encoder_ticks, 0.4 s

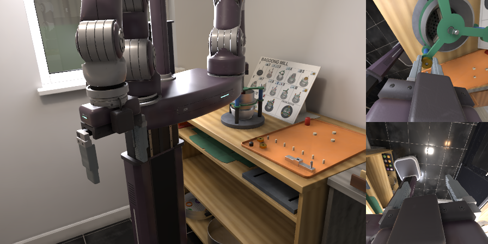R joints 43 -2 33 113 0 36 -43, 272 -389 300, 0 0 -100, 0 -100 0, 94. L joints 120 18 38 103 2 20 10, -108 478 192, 0 2 -100, 74 67 1, 27. Torso joints 873. Base. Camera 727 -634 572, -69 63 -36, 69 73 -5
2541,2030,2421,3336,2048,2454,1555,94,3419,2252,2484,3219,2068,2274,2163,27,873,0,0,2048

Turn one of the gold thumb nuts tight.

2542,2031,2421,3335,2048,2454,1553,94,3417,2249,2488,3219,2055,2273,1634,0,873,0,0,2048
